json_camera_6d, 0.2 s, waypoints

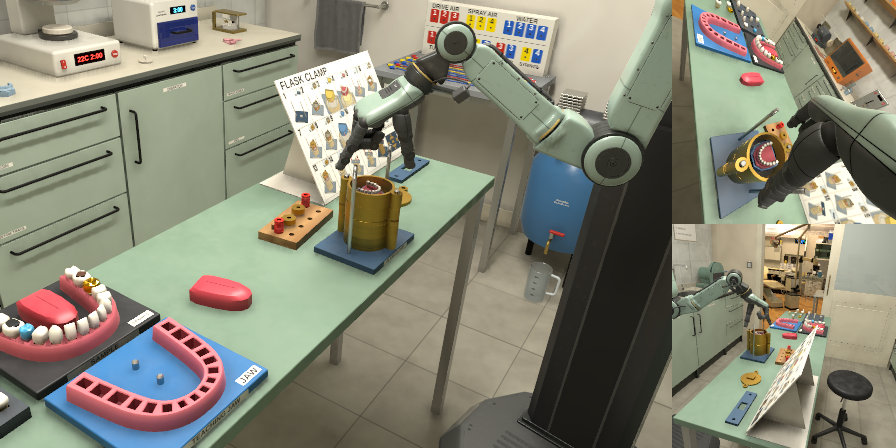R 76 -119 1168, -8 81 58, -98 4 -19, 82, tips 19 -13 148, 20 125 148, 8 53 91, -13 48 79. Base. Camera 1489, 6 -88 -48
{"arm": {"position": [0.076, -0.119, 1.168], "rotation": [0.178, 0.581, -0.795, -0.981, 0.042, -0.189], "gripper": 0.082, "thumb": [0.019, -0.013, 0.148], "index": [0.020, 0.125, 0.148], "middle": [0.008, 0.053, 0.091], "ring": [-0.013, 0.048, 0.079]}, "base": [0.000, 0.000, 0.000]}

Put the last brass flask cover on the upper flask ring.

{"arm": {"position": [0.076, -0.124, 1.167], "rotation": [0.187, 0.580, -0.793, -0.979, 0.046, -0.196], "gripper": 0.079, "thumb": [0.019, -0.010, 0.148], "index": [0.020, 0.122, 0.149], "middle": [0.008, 0.052, 0.090], "ring": [-0.013, 0.049, 0.079]}, "base": [0.000, 0.000, 0.000]}
